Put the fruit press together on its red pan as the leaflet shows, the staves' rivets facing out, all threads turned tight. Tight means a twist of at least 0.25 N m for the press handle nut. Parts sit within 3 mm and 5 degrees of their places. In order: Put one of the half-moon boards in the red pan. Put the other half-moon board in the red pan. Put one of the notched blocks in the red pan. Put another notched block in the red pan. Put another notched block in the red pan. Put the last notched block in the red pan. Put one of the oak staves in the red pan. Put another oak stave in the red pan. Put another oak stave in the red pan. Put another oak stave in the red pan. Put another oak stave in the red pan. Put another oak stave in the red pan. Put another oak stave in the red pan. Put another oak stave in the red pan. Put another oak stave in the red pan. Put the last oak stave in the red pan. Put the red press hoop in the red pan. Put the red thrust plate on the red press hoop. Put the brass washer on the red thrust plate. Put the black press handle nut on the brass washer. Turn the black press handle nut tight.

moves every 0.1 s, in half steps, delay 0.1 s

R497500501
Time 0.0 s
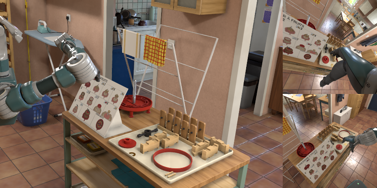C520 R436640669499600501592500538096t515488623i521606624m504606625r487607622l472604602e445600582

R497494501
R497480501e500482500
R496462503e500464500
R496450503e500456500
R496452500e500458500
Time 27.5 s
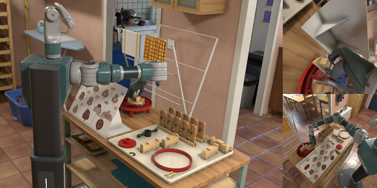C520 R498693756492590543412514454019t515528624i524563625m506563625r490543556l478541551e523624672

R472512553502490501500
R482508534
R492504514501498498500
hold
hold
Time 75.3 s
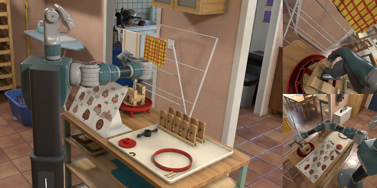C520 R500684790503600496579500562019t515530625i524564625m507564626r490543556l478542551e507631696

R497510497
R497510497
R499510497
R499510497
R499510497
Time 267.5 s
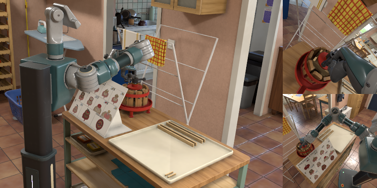C520 R486672774511599511569484570000t521544581i517548625m506544574r490540566l478538560e505602680

R520500581e462528544
R554500563e482526521
R575498536i500499500e502522504
R585500497e527510478
R581498465
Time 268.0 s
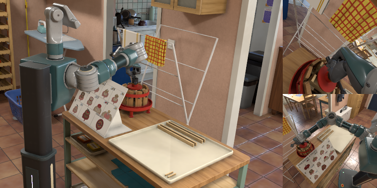C520 R497673790511599511569485570000t521544581i518544623m506544574r490540566l478538560e498607689

R556498432i500503501
R527498415
R486500413i500503501
R451500425i499503501e523480462
R422502453
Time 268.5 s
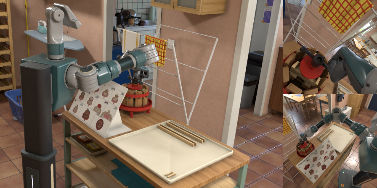C520 R505673771511599512569484570000t521544581i518548624m506544574r490540566l478538560e511605674

R411500484
R414500523
R427500553e449506562
R458502575i500498499e445512563
R492500586e450520554
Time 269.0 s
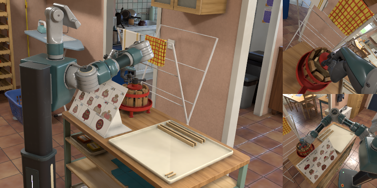C520 R485673775511599511569484570000t521544581i517549625m506544574r490540566l478538560e505603681

R531500577e466524536
R559498557i500499500
R579498522i500501500
R583498490i500499500
R563500473i499502500
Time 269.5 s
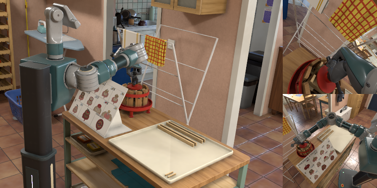C520 R498674789511599511569485570000t521544581i518545624m506544574r490540566l478538560e498608688

R535500469
R509498481
Ri499503501
R496500499
Ri500502501
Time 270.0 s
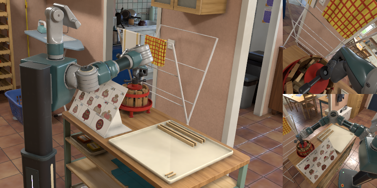C520 R505674785511599511569484570000t521544581i517546624m506544574r490540566l478538560e505608683

hold
hold
R498498496
R499498492
R502498489
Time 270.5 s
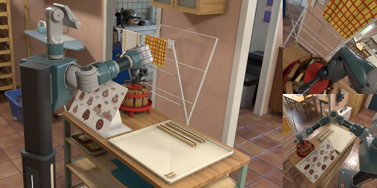C520 R505674784511599511569484570000t521544581i518548625m506544574r490540566l478538560e505609682

R502498489
R503498487e504496495
R501498487e505494491
R501496487i499500500e505494491
R501498487
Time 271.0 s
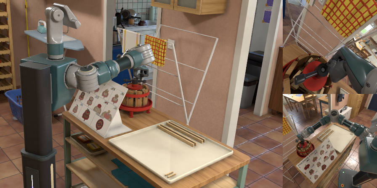C520 R506674782511599512569484570000t521544581i517549625m506544574r490540566l478538560e506607680

R501498487
R499498486i500498499
R498498485
R498498485
R498498485500500500500i499500500
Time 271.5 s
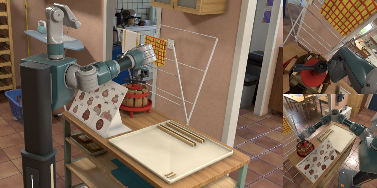C520 R507674779511599512569484570000t521544581i517550625m506544574r490540566l478538560e508606678

R498498485
R498498485
R496498483500500500500i500495499
R495498485
R495498485i501492498
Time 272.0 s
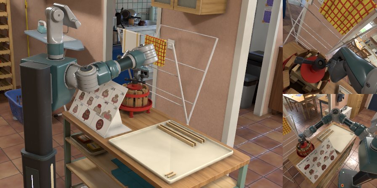C520 R507674776510599512569484571000t521544581i516555627m506544574r490540566l478538560e510606676

R493500483i501490497
R492500482i502489497
R490498481i502488496
R497498497500500500500i502487496
Ri502485495
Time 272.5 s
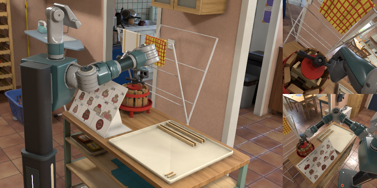C520 R506674774511599512569484570000t521544581i516555626m506544574r490540566l478538560e511605674

Ri502485494
Ri502486495
hold
hold
R496496505i503485494
R498492514
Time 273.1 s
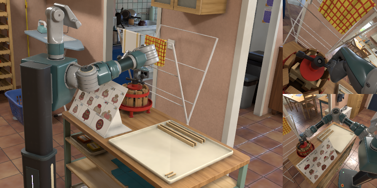C520 R507674775510599512569484570000t521544581i517550625m506544574r490540566l478538560e511606674

R496480517
R493466515
R492448506i502492496
R492432493i500501500e498468490
R488420471i499505502e504454474
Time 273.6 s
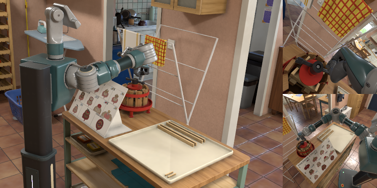C520 R507667778510599512569484570000t521543581i519539621m506544574r490540566l478538560e509604676

R478414452i499507503e513456461
R471422433i499507503e519462450
R466432423e520468446
R466450423e518472446
R468466430
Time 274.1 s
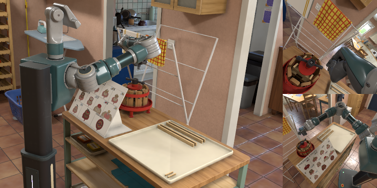C520 R502647765511599513569483570000t521544581i518547624m506544574r490540566l478538560e513593664

R475480449497500500500
R485490468
R492496485
R494498495
hold
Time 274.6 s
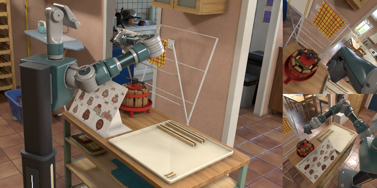C520 R497642753511599512569484570000t521544581i518548624m506544574r490540566l478538560e516590657

hold
Ri500501500
Rt500501507i499509502m500500504r500500501
Rt498492529i499527505m499505523r500498513l501499505
Rt496468542i501540503m498528543r499507537l500501526
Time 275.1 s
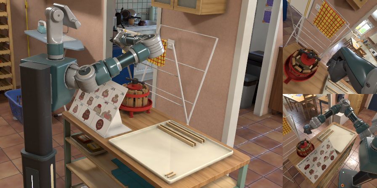C520 R497642753511599512569484570000t521544585i517553626m506543578r490540567l478538560e516590657

Rt495449533i503545498m498551543r497544552l497525545
Rt497455514i504531496m499550525r498561540l493560536
Rt498473499i503517496m500531507r499550515l494561514
Rm500517500r499528500l499536497
Rr500513498l501512496
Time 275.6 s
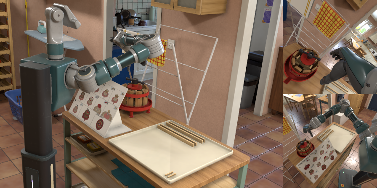C520 R497642753511599512569484570096t515491624i521605625m504600626r488597623l471596606e516590657

Rl500506497
Rt500499500
hold
hold
hold
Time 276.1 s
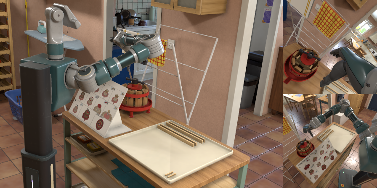C520 R497642753511599512569484570096t515488623i521606624m504606625r488607622l472605602e516590657

hold
hold
hold
hold
hold
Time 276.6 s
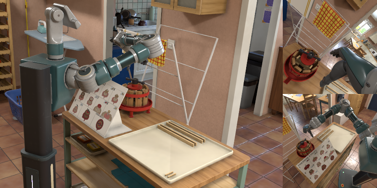C520 R497642753511599512569484570096t515488623i521606624m504606625r488607622l472605602e516590657

done
